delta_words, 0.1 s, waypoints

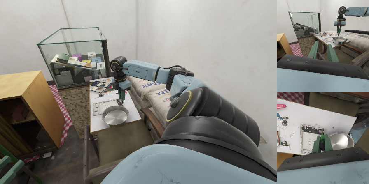R -97 432 569, -1 100 -1, 70 0 -72, 12. L -363 363 165, 18 0 98, 95 26 -18, 30. Camera 1236, 0 57 82, 100 0 0

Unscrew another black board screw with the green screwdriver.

R down 1 ccw 44 close 12 L right 0 tipleft 1 open 1
